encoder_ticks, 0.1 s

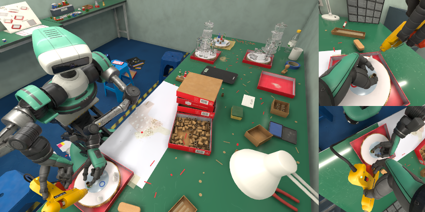R joints 100 74 -52 109 86 -109 -81, 503 -403 217, 43 -60 -68, -13 70 -70, 61, tips 15 10 125, 24 89 125, 6 83 125, -10 43 56, -22 42 50. L joints 86 -4 -82 90 28 -61 114, 488 -307 70, -4 -72 -70, -100 3 4, 10, tips 15 -29 125, 15 -66 126, 6 -43 74, -10 -40 66, -21 -39 59. Torso joints 118. Base. Camera 923 -392 809, -38 61 -70, 86 52 -2
3184,2890,1455,3283,3025,811,1122,61,15,10,125,24,89,125,6,83,125,-10,43,56,-22,42,50,3032,2004,1120,3072,2363,1353,3341,10,15,-29,125,15,-66,126,6,-43,74,-10,-40,66,-21,-39,59,118,0,0,2048

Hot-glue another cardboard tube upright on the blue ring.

3185,2889,1455,3285,3025,810,1123,46,16,24,124,22,76,125,6,79,124,-10,44,56,-22,42,50,3112,2047,1109,3123,2416,1302,3414,5,15,-32,124,15,-63,125,6,-44,74,-10,-40,66,-21,-39,59,118,0,0,2048
